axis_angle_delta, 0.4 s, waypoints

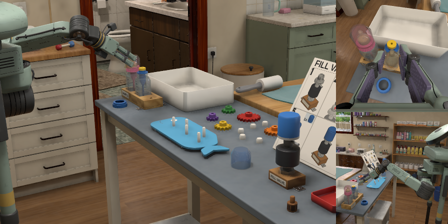R 755 94 186, 81 -2 -58, -3 -100 0, 28. Base. Camera -526 -1540 642, 64 71 -31, 73 -68 -3

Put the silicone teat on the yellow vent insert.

position: 5.1 -0.2 -0.6; gripper: 2.6
base: 0.0 0.0 0.0
